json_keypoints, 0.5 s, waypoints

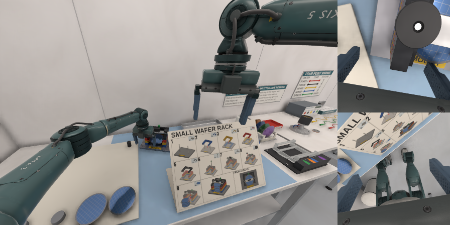R 413 -56 377, 0 0 -100, 0 -100 0, 110. L 622 277 46, 7 0 -100, 4 -100 0, 105. Base. Camera 119 19 521, 88 19 -44, 21 -98 0
{"right": {"points": [412.5, -56.0, 496.5, 412.6, 9.0, 376.6, 412.6, -121.0, 376.5]}, "left": {"points": [614.4, 277.4, 165.3, 624.9, 214.8, 45.8, 619.7, 339.8, 45.3]}, "base": [0.0, 0.0, 0.000]}

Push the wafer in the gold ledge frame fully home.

{"right": {"points": [412.6, -56.1, 496.2, 412.6, 9.0, 376.2, 412.7, -121.0, 376.2]}, "left": {"points": [606.8, 278.3, 165.4, 616.4, 215.7, 45.9, 613.6, 340.6, 45.5]}}
